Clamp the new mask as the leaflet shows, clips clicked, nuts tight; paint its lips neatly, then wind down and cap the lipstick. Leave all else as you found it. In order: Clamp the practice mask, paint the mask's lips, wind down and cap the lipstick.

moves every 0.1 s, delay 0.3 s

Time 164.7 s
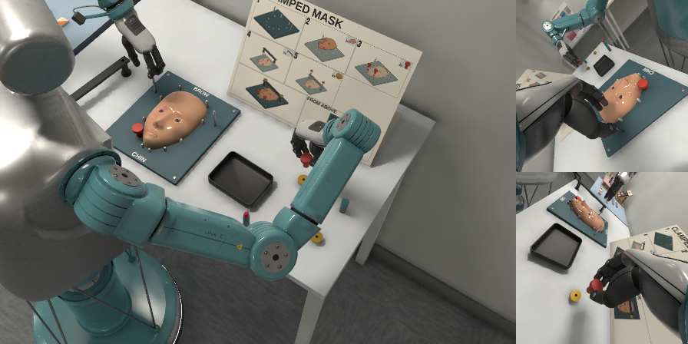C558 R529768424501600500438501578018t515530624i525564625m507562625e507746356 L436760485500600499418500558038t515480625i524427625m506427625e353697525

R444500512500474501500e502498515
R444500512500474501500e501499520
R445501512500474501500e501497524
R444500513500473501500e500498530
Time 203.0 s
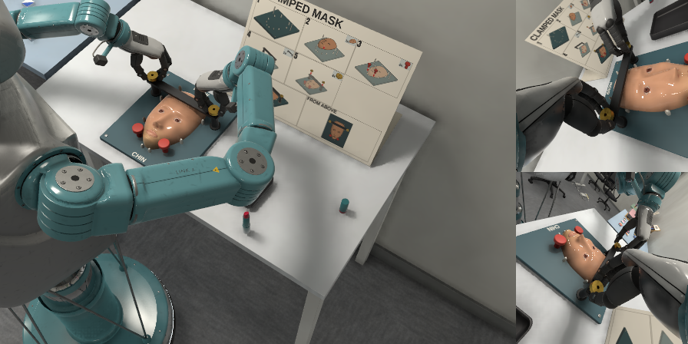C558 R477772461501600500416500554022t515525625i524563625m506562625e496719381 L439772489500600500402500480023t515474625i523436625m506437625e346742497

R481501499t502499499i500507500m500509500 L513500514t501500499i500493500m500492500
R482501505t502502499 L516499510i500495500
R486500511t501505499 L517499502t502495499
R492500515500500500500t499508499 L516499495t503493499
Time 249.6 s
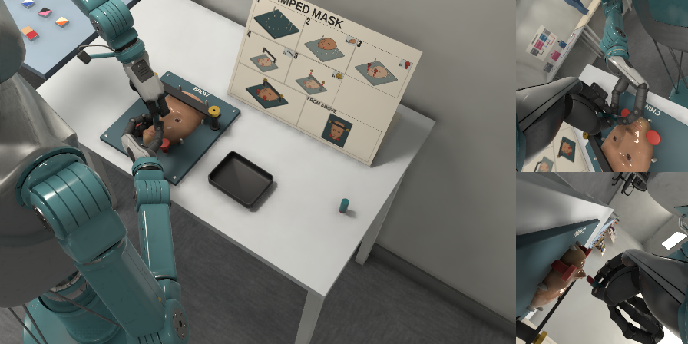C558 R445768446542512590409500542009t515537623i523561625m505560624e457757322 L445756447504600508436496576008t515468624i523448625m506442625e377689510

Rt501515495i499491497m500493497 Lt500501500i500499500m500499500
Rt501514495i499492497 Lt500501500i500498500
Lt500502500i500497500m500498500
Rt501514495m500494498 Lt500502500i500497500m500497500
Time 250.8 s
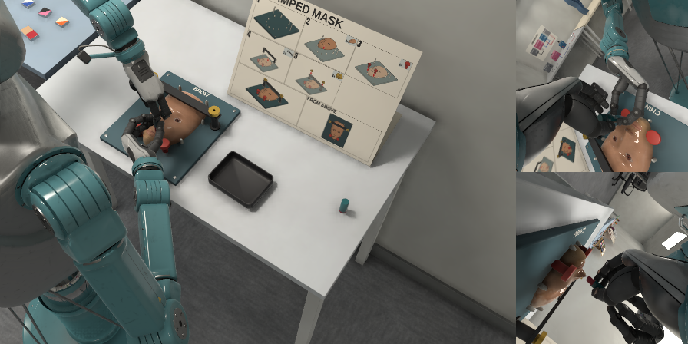C558 R445768446542512590409500542010t515535624i524560624m506560624e457757322 L445756447504600508436496577027t515475624i523433625m506433625e377689510

L502501504491500504500
L503501505489500505500
L503501504489500505500
L502501502493500503500
hold
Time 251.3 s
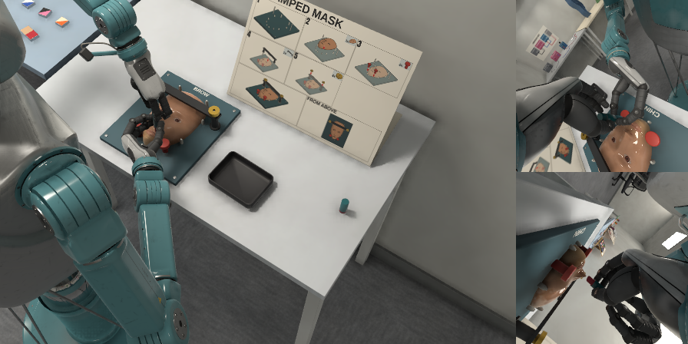C558 R445768446542512590409500542010t515535624i524560624m506560624e457757322 L445756448501600502436499577026t515474624i523433626m506433625e376691510

hold
hold
Lt500495500i500506500m501504500
hold
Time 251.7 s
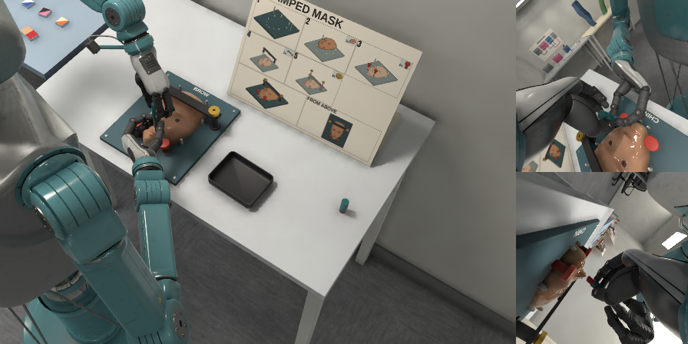C558 R445768446542512590409500542010t515535624i524560624m506560624e457757322 L446757449497600492436504577026t515473624i523433626m506433625e375695511

Lt500495500i500506499m500504500
Lt500498500i500506499m500505500
Lt500501500i500505500
Lt500502500m500505500
Li500504500m500505500
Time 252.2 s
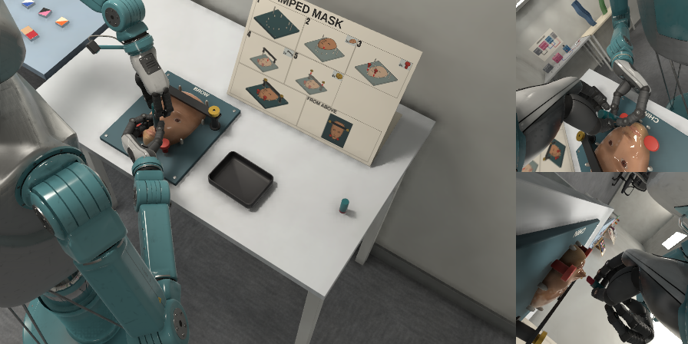C558 R445768446542512590409500542010t515535624i524560624m506560624e457757322 L446757449497600492436504577017t515470624i523438626m507437625e375695511

Li500505500m500505500
Li500505500m499500500
Lt500497500i500501500m500501500
Rt502516494i498494498 Lt501491498i500502498m500503498
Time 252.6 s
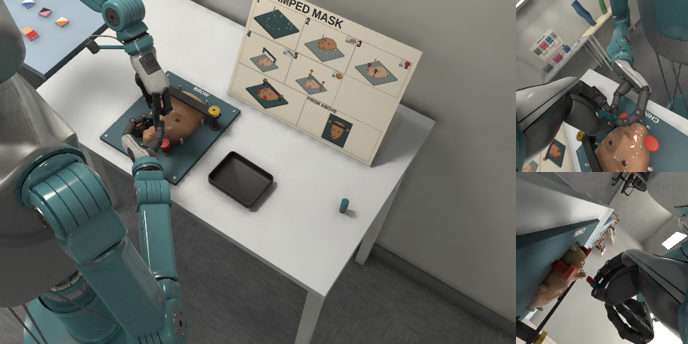C558 R445768446542512590409500542010t515535624i524560624m506560624e457757322 L446757449497600492436504576014t515471625i523443626m507442625e375695511

Lt501486496i499504497m500506497
hold
Li498506498m499506498
Rt502517494i499493498 Lt501489497
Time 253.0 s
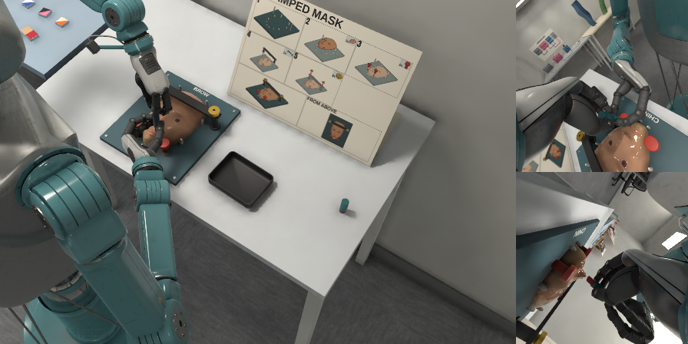C558 R445768446542512590409500542010t515535624i524560624m506560624e457757323 L446757449497600492436504577012t515471625i524445626m506443625e375695511

Lm500507497
Ri499492498 Lm500507497
Lt501488497
R498502501 L498503501i499507498
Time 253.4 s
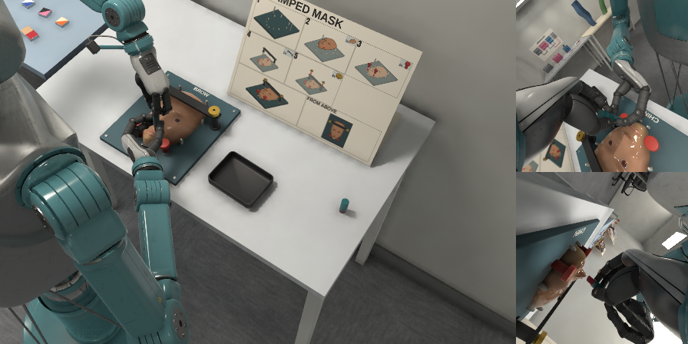C558 R445768446542512590409500542010t515536624i523560624m506560624e457757322 L446757449497600492436504577010t515469624i524445625m506444625e375695511

R494506502 L494507503t501487497m499507497
R491509503t502515494i499493497 L491510504e493502502
R491511503t502514495m500494498 L490511503t501486496e493502502
R493509502i499494498 L493510502m500508497
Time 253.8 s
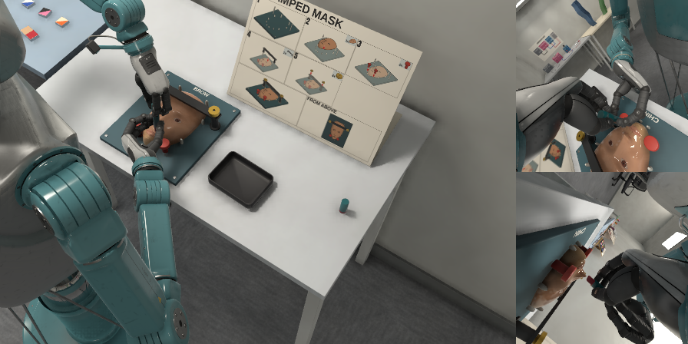C558 R444768447542512590409500542009t515536624i523560625m506560624e456758323 L445757449497600492436504577010t515469624i524446625m507444625e374696511

R497507501i499493498 L497508501i498507497m500508496
R499504500t501516494m500493497 L499505501
Lt502485495
Lt502484495m499508496
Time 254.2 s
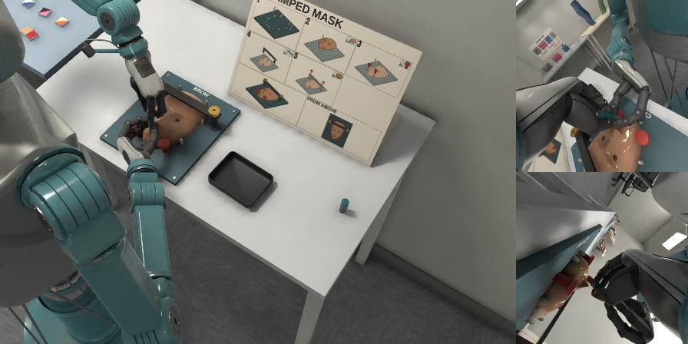C558 R441772448542512590409500542010t515536624i523560625m506560625e454759324 L442761450497600492436504576009t515469624i524446626m506444626e372697512

hold
hold
hold
R500501500 L500502500
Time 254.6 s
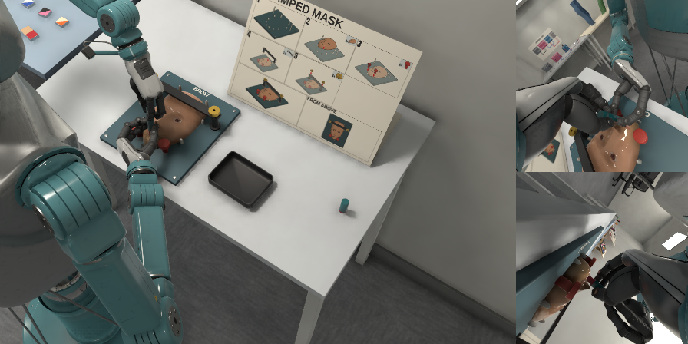C558 R440773448542512590409500542010t515536623i523560625m506560625e454759324 L442762450497600492436504577009t515469624i524446625m507444625e372697512

hold
hold
R498498502 L498498501
R496496503 L495496503
R494498505 L493499505
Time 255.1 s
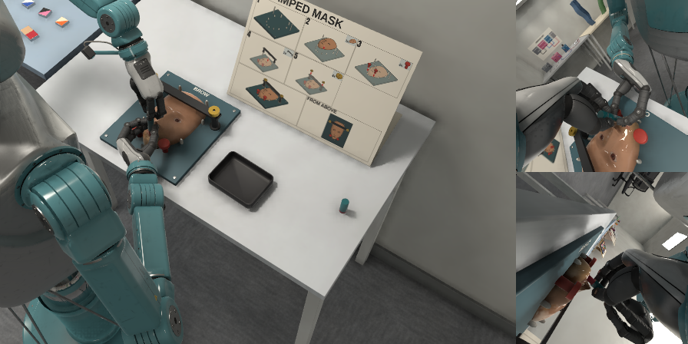C558 R441773448542512590409500542009t515536623i523560625m506560625e454759324 L442762450497600492436504577009t515469624i524446625m506444625e372697512

R493503505 L493504505
R495505504 L496506503
R498505501 L499506501
R501504500
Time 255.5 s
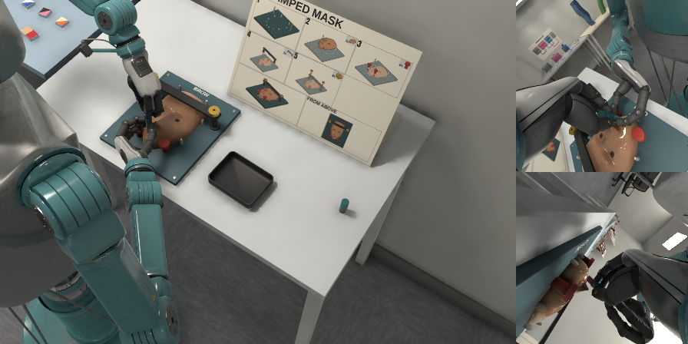C558 R439772449541512590409500542009t515536623i523560625m506561625e452760325 L440761451497600492436504577009t515469624i524446625m506444625e370697512

R502503499 L502503498
R503501498 L503502497
R504501498 L503502497
R505500498 L504501498
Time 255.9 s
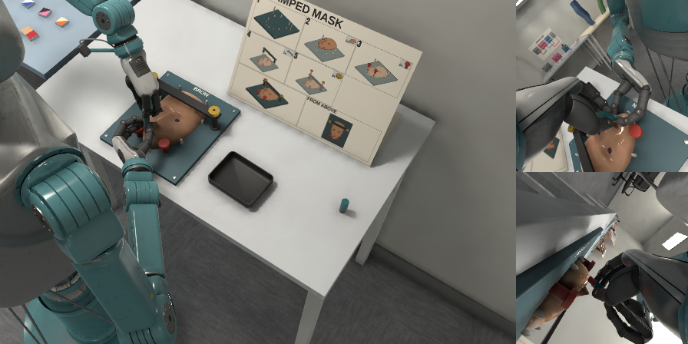C558 R438774450542512590409500542009t514536623i523560625m506560624e452761326 L439763452497600492436504577009t514469624i523446625m506444625e368698513

R506500498 L504501498
R506500498 L505501497
R506500498 L504500497
R506500498 L504500497
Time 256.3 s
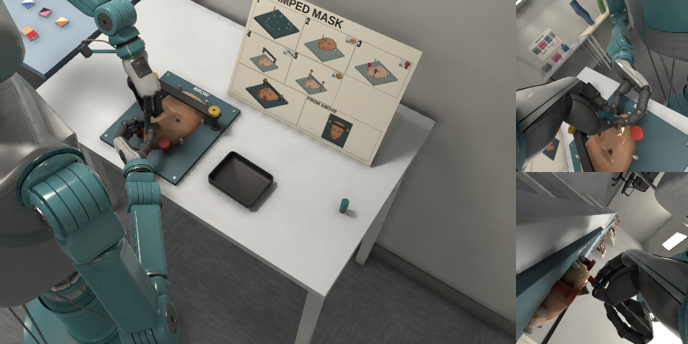C558 R439773449541512590409500542009t514536623i523560625m506560624e454760325 L441762451497600492436504577009t514469624i523446625m506444625e371698512

R506500498 L504501497
R504498499t502515495i499491497m499491497 L503499498
R502495499 L502496499
R504492498 L504492498
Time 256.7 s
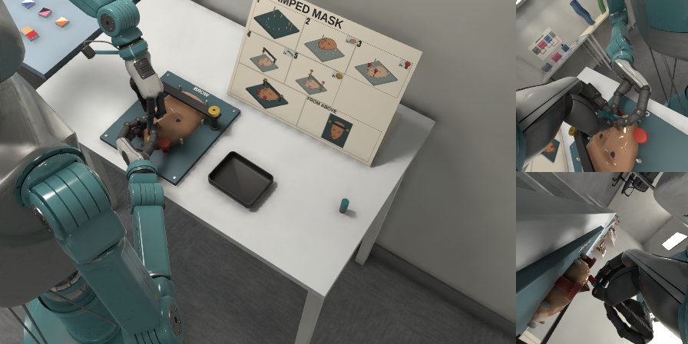C558 R441773448541512590409500542009t515537623i523561625m506561625e455759324 L442762450497600492436504577009t514469624i523446625m506444625e373698512

R508490496 L508490497
R511489495t502515495i499493498m500493497e503496494 L511490496
R510490496e503497494 L510490495
R506493497t501513495e503498497 L505494497e507493498
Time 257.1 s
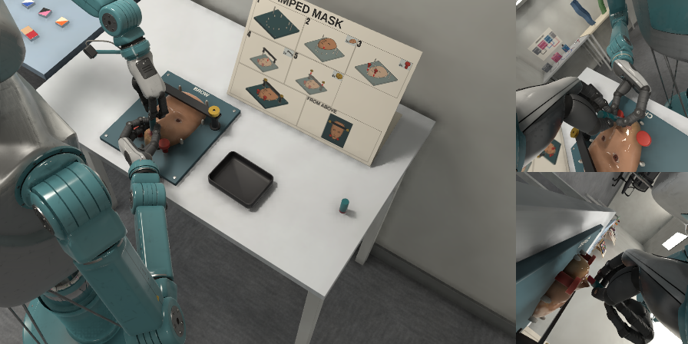C558 R442771447541512590409500542009t515536624i523560625m506560625e456758323 L444760449497600492436504577009t514469624i524446625m506444625e373697511

Ri500494498m500494497e502499499 L502498499
Rt501512496
hold
hold
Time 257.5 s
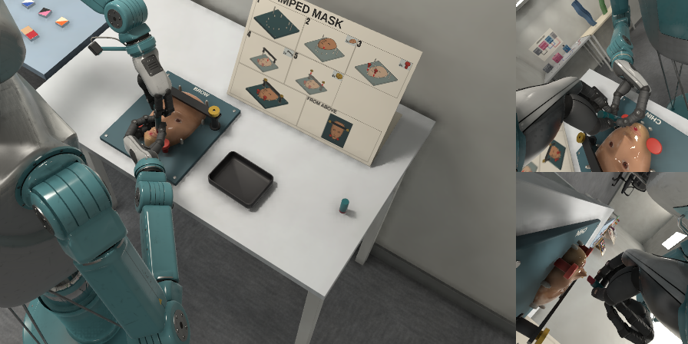C558 R446768445541512590409500542009t515536624i523560625m506560625e458757321 L447757448497600492436504577009t514469624i524446625m506444625e377695510

Rt501513496
Lt504484495
hold
L500501501
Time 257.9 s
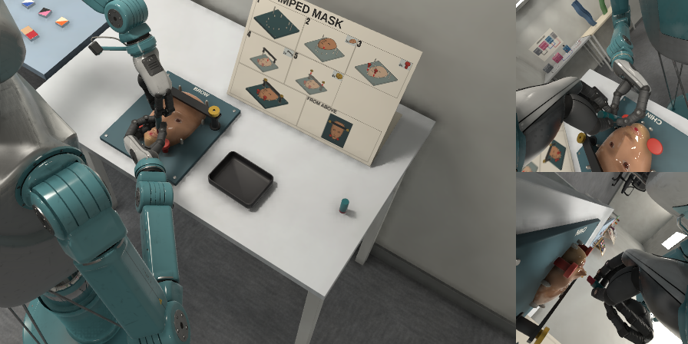C558 R446767445542512590409500542010t515535624i524560625m507560624e458757321 L447757448497600492436504577009t515469624i524446625m506444625e377694510

hold
hold
Lt501489497i499505498m500506497
R496503502 L496503502
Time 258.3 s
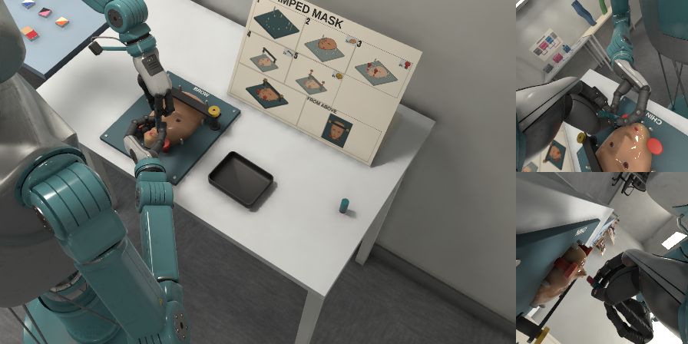C558 R446767445542512590409500542010t515535624i524560625m507560624e458757321 L447757448497600492436504577009t516469624i524446625m506444625e377695510

R490508506 L489508506
R485512510t502512496i499495499m499495498 L485513509
R483514511 L483514511
R487512508 L487512508
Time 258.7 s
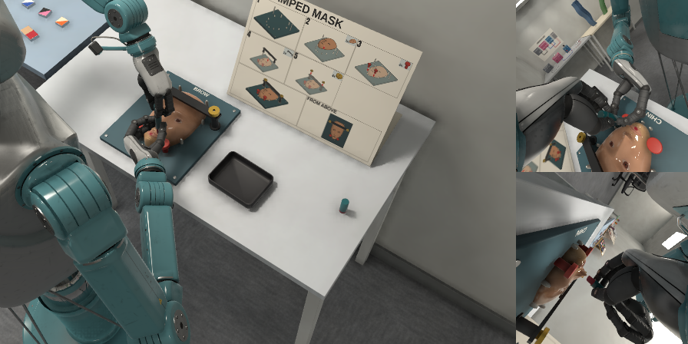C558 R446768446542512590409500542010t515535624i524560625m507560624e457757322 L447757448497600492436504577010t516469624i524445625m507444625e376695510

R494508503 L494509504
R499506500t502511496i499496498 L499507500t501486496i499505498
R501504499i499498499 L501505498t501484496m499506498
R502503498m500496499 L501504497t502482495i499505499m499507498
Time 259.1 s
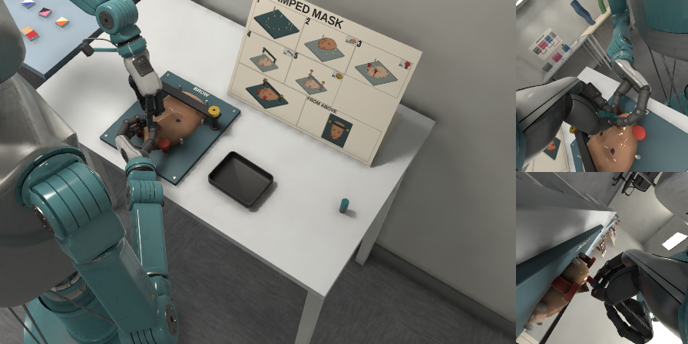C558 R439773450542512590409500542010t515535624i524559625m506560624e452761326 L441762452497600492436504576010t516470624i524446625m507445625e370698512

R502502498t504514496i499497499m500495499 L502503497m499507497
R503501497t504515495i499495498m500494498 L503502497t504483495
R504501497 L504502497
R505501497i499493498 L504502497
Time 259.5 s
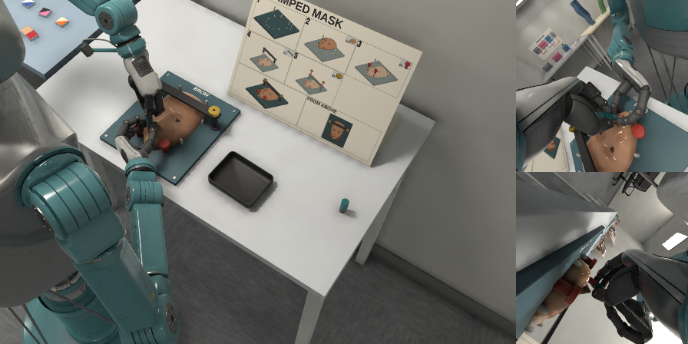C558 R440774450542512590409500542010t514535624i523560625m506560624e453760326 L441763452497600492436504576009t513470624i524447625m506444625e370698512

R505501496 L504502497
R506501496 L504502497
R506502496t502512496 L504502497t506485495i498506497m500510495
R505500497 L503501497
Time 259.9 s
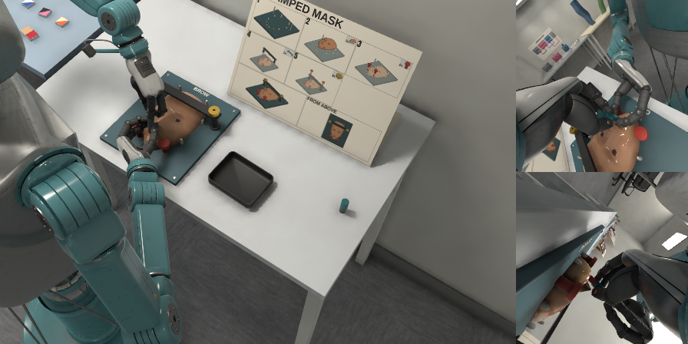C558 R441773449541512590409500542009t515537623i523562625m506560625e455760325 L442762451497600492436504577009t513468624i524447625m506443625e372698512

R503497499 L502497499
R504493499t501511496 L502494499
R505490497i499493498 L505491497
R507489495 L507489494
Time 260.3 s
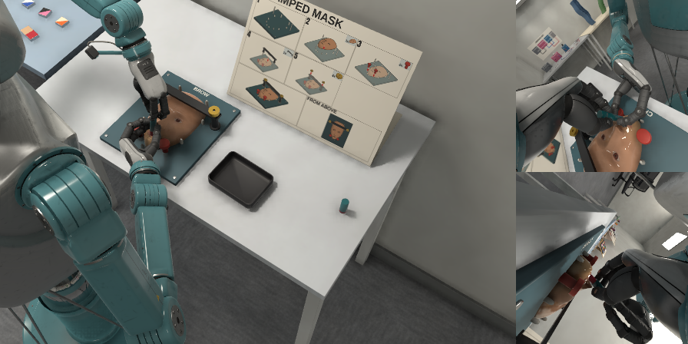C558 R442773447541512590409500542009t516536624i524561625m506561625e456759324 L444762450497600492436504577009t515468624i524446625m507443625e373698511

R508489494t501511497i499494498 L508489494t501485496i498509497m499509496
R507491495m500494498 L506492496
L503496498
Le502496499
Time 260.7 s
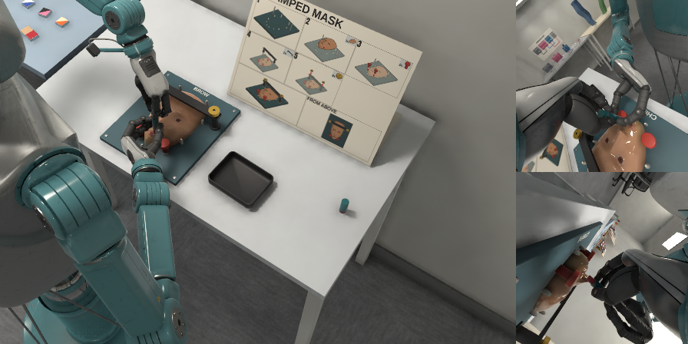C558 R444770446542512590409500542010t515536624i524560625m506560625e457758323 L446759449497600492436504577009t517468624i524445625m507444625e375697511

Rt502510497i499495499m499495498
Rt502509497i500496499 L500501500
Rt501508498
Rt501507498m500496499
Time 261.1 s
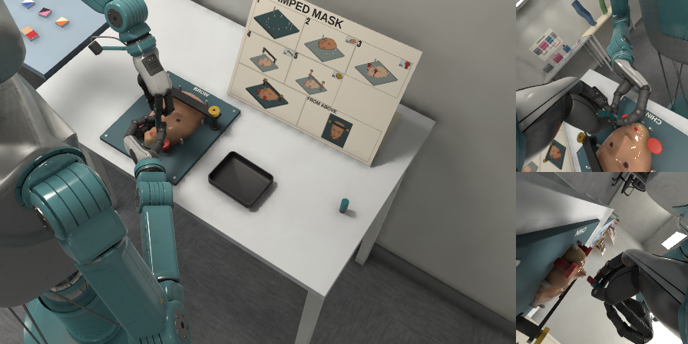C558 R446767445542512590409500542010t515536624i524560625m507560625e458756321 L447757448497600492436504577009t517469624i524446625m506445625e377695510

Ri499497499
R501500500t501506498m500497499 Lt500484495i498508497m499508497
hold
Rt501505498
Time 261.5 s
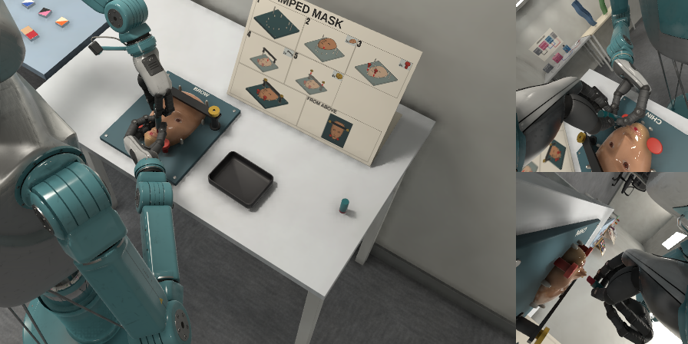C558 R446767445542512590409500542010t515535624i524560625m506560625e458756321 L447757448497600492436504577009t517469624i524446625m506445625e377695510

hold
Rt501507498
R500500501t501510497i499495498m500495498 L499501501
R494505504t501511497m500494498 L493506504
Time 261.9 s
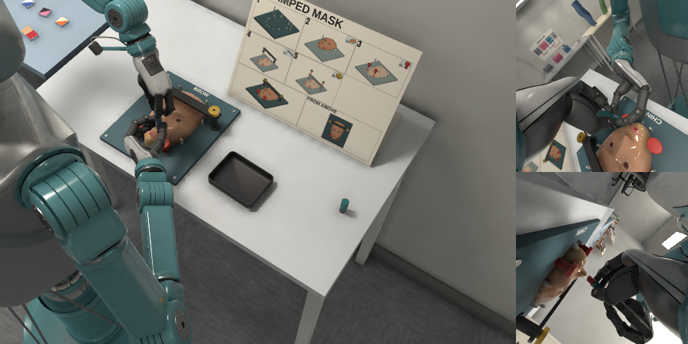C558 R446768445542512590409500542011t515535624i524561625m506561625e459756321 L447757448497600492436504577009t516469624i525446625m505445625e377695510

R487511508i499494498 L487512507
R484514510 L483515510
R485514509 L484515509
R490510505 L490511506
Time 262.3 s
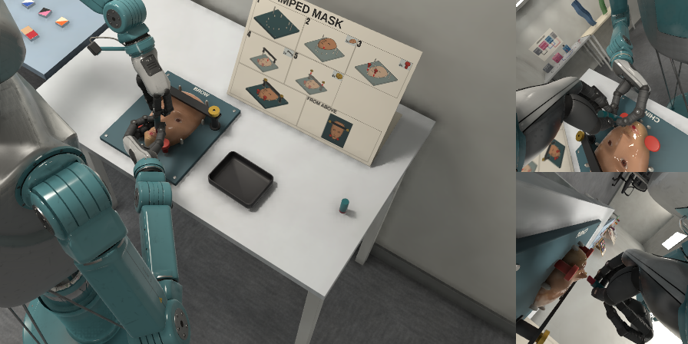C558 R444770447542512590409500542010t515536624i524561625m507561625e456758323 L445759449497600492436504576009t516469624i525446625m505445625e374696511

R497507502 L497507501
R500505500t503510497i500499500m499496499 L500506499
R502503500t504509497m499497499 L501504498
R503501499t504508498 L502502498
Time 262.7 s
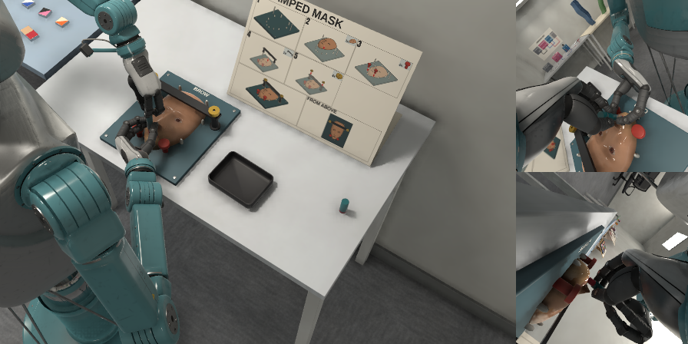C558 R439774449542512590409500542010t514534624i523558625m507560625e453760326 L441763452497600492436504576009t515470625i524447625m505445625e369698512

R503500499i500499500m500497499 L503502497
R504500499 L503501497
R505500498 L503501497
R506500498t502506498 L504501497
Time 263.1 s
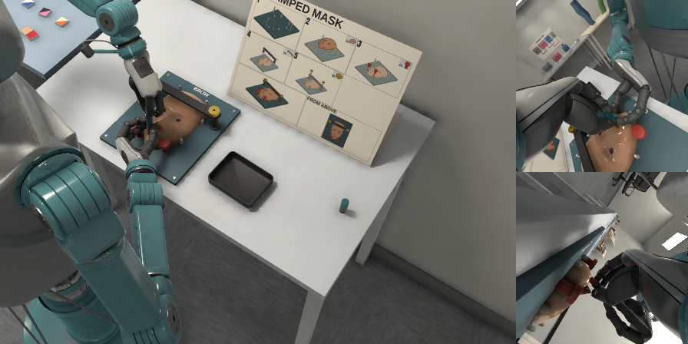C558 R440774449542512590409500542010t515535624i524560625m506560625e454760325 L441763452497600492436504577009t515469624i524447625m505445625e370699512

R506500498m500497499 L505500497
R506500499t501505499 L504500498
R505499499 L503500498
R503498499t502507498i499497499m500496499 L502498499
